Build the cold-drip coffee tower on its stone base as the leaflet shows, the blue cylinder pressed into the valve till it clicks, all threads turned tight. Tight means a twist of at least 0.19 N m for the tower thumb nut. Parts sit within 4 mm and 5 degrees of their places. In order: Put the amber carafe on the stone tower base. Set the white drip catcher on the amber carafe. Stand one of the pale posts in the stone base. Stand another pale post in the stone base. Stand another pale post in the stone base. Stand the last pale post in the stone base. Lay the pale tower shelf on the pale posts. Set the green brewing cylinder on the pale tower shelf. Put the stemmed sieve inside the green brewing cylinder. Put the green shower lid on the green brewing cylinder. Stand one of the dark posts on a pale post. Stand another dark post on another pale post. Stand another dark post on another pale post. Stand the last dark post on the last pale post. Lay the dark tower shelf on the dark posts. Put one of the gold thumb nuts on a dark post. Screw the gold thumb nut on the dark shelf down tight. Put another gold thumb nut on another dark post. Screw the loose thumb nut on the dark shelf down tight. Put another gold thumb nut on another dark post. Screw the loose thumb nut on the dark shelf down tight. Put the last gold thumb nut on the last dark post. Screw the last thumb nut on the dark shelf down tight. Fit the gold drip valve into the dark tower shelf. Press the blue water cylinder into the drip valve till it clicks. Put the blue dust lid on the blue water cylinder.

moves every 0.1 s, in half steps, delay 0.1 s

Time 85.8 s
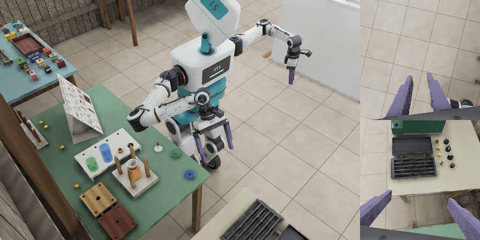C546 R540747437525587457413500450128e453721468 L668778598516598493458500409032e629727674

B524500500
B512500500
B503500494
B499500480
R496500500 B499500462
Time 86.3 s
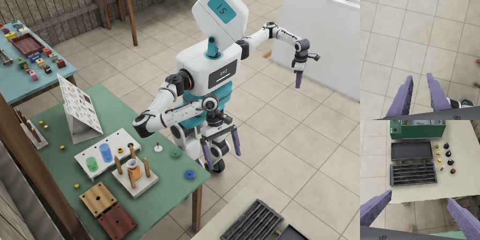C546 R544747430524587457413500451128e460721460 L674778589516598492457500410032e637727664

L498500496 B500500450
B501500447
R500500502 L500500498 B501500454
B500500469
L502500502 B500500487
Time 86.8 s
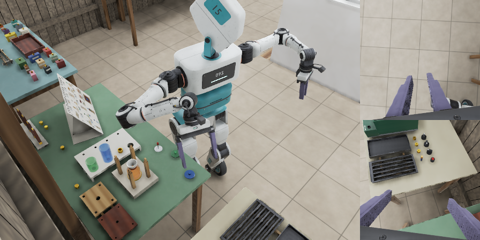C546 R517747430517587453406500467128e440721474 L673778563514598490441500419032e650726644

R504500500 L502500504
hold
hold
hold
hold
hold
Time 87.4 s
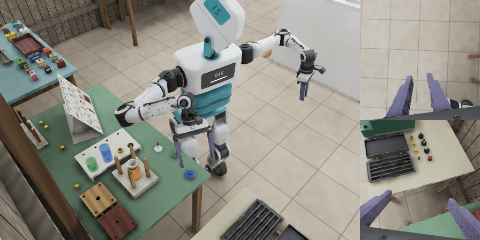C546 R516747430516587453405500468128e438721475 L673778562514598490441500419032e651727642

R488482501502506498500
R468466504504514494500
R431476505511528487500
R399496508516540481500
R383506509517546481500
